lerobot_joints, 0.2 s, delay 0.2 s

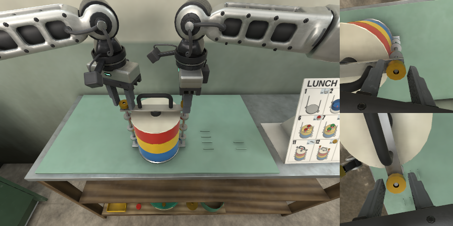R joints 98 22 -92 95 -83 91 164, 435 -46 232, 0 -1 -100, 100 -2 0, 38. L joints 96 37 -89 102 -85 93 -133, 436 130 233, 0 0 -100, 33 94 0, 38. Torso joints 463. Base. Head 0 46. Camera 120 0 517, 69 0 -72, 0 -100 0
{"right_j1.pos": 97.7, "right_j2.pos": 21.9, "right_j3.pos": -91.6, "right_j4.pos": 94.8, "right_j5.pos": -82.9, "right_j6.pos": 91.1, "right_j7.pos": 163.8, "right_grip.pos": 35, "left_j1.pos": 95.9, "left_j2.pos": 36.7, "left_j3.pos": -89.1, "left_j4.pos": 102.4, "left_j5.pos": -84.7, "left_j6.pos": 93.4, "left_j7.pos": -133.4, "left_grip.pos": 35, "t1.pos": 463.3, "forward.pos": 0.0, "left.pos": 0.0, "turn_left.pos": 0.0, "pan.pos": -0.1, "tilt.pos": 46.0}

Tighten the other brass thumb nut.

{"right_j1.pos": 96.3, "right_j2.pos": 22.0, "right_j3.pos": -89.8, "right_j4.pos": 95.1, "right_j5.pos": -84.2, "right_j6.pos": 92.2, "right_j7.pos": 121.2, "right_grip.pos": 35, "left_j1.pos": 96.2, "left_j2.pos": 36.5, "left_j3.pos": -89.5, "left_j4.pos": 102.2, "left_j5.pos": -84.4, "left_j6.pos": 93.3, "left_j7.pos": -90.3, "left_grip.pos": 35, "t1.pos": 463.3, "forward.pos": 0.0, "left.pos": 0.1, "turn_left.pos": 0.0, "pan.pos": -0.1, "tilt.pos": 46.0}
